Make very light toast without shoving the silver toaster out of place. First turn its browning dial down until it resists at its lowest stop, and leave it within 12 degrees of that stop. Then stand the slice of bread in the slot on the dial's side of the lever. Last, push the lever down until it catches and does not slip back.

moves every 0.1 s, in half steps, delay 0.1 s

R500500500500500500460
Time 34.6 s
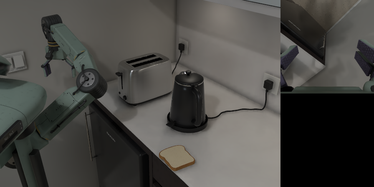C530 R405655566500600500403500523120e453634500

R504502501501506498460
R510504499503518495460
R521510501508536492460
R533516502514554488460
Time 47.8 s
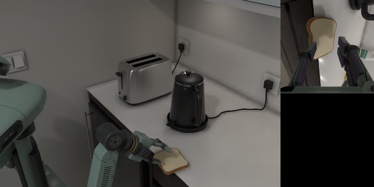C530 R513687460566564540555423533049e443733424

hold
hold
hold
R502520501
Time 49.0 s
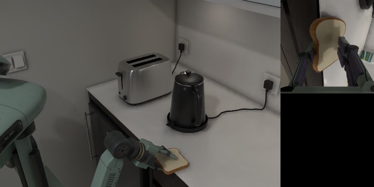C530 R519694463565564540555424533049e440736425

R500462502
R503462503
R505464503e516466482
R504478501e506476484
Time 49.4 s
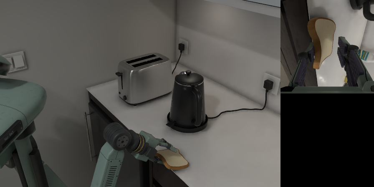C530 R519686464565564540555424533049e444729423

hold
hold
R500502502500500500462
hold
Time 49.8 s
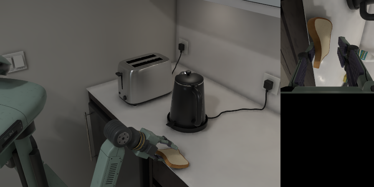C530 R519686464565564540555424533049e444728422

hold
hold
hold
hold
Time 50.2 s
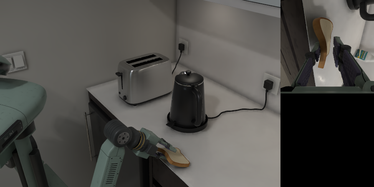C530 R520686464565564540555424533019e445728422

hold
R500500498500500500497
hold
hold
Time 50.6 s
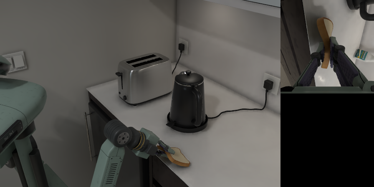C530 R519686464565564540555424533008e444728422

R500498502
R500490502
R502480501
R505462505
